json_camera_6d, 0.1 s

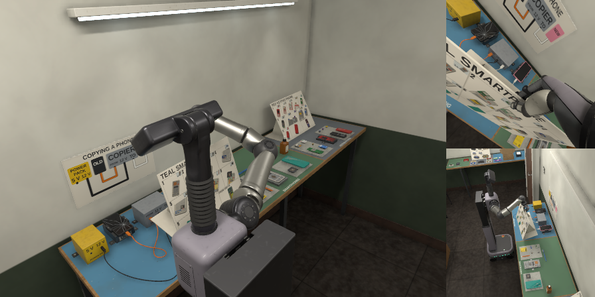R -110 42 1229, 30 94 15, -61 6 79, 0, tips 12 33 104, 20 42 105, 6 44 105, -9 37 47. Base. Camera 917, -5 -90 -44
{"arm": {"position": [-0.110, 0.042, 1.229], "rotation": [-0.735, 0.330, -0.593, -0.609, 0.064, 0.791], "gripper": 0.000, "thumb": [0.012, 0.033, 0.104], "index": [0.020, 0.042, 0.105], "middle": [0.006, 0.044, 0.105], "ring": [-0.009, 0.037, 0.047]}, "base": [0.000, 0.000, 0.000]}

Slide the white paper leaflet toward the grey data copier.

{"arm": {"position": [-0.109, 0.068, 1.242], "rotation": [-0.731, 0.331, -0.596, -0.612, 0.068, 0.788], "gripper": 0.000, "thumb": [0.018, 0.066, 0.084], "index": [0.014, 0.023, 0.096], "middle": [0.004, 0.031, 0.097], "ring": [-0.009, 0.037, 0.047]}, "base": [0.000, 0.000, 0.000]}
